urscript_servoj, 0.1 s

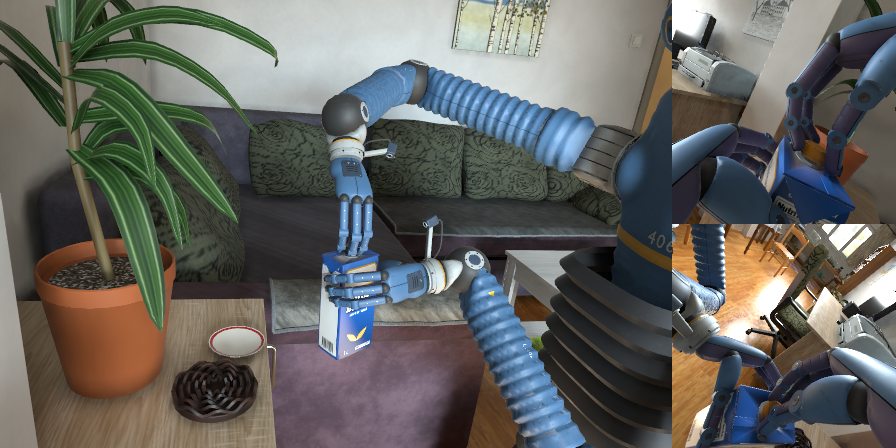R joints 119 50 -109 114 122 -51 -37, 641 -128 244, 1 0 -100, 1 100 0, 22, tips 15 26 145, 23 62 142, 5 63 142, -11 57 138. L joints 34 6 -55 123 -46 -85 124, 658 -122 178, 83 -49 -28, -54 -83 -14, 97, tips 14 36 134, 24 -76 144, 6 -77 145, -12 -79 139. Torso joints 227. Camera 844 658 558, -20 -92 -33, -98 18 9
servoj([2.0855, 0.8684, -1.8958, 1.9834, 2.1261, -0.8894, -0.6513]) # right
rq_move(208) # right
set_thumb([0.015, 0.026, 0.145]) # right
set_index([0.023, 0.062, 0.142]) # right
set_middle([0.005, 0.063, 0.142]) # right
set_ring([-0.011, 0.057, 0.138]) # right
servoj([0.5889, 0.1093, -0.9558, 2.1393, -0.8001, -1.4880, 2.1669]) # left
rq_move(41) # left
set_thumb([0.014, 0.036, 0.134]) # left
set_index([0.024, -0.076, 0.144]) # left
set_middle([0.006, -0.077, 0.145]) # left
set_ring([-0.012, -0.079, 0.139]) # left
set_torso([0.227])

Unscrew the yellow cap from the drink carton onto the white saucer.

servoj([1.9945, 0.8109, -1.7954, 1.8732, 2.2961, -1.1440, -1.0920]) # right
rq_move(241) # right
set_thumb([0.017, 0.053, 0.143]) # right
set_index([0.020, 0.044, 0.136]) # right
set_middle([0.006, 0.054, 0.138]) # right
servoj([0.5915, 0.1079, -0.9559, 2.1437, -0.7989, -1.4922, 2.1590]) # left
rq_move(74) # left
set_thumb([0.015, 0.027, 0.139]) # left
set_index([0.023, -0.065, 0.142]) # left
set_middle([0.006, -0.071, 0.144]) # left
set_ring([-0.011, -0.068, 0.137]) # left
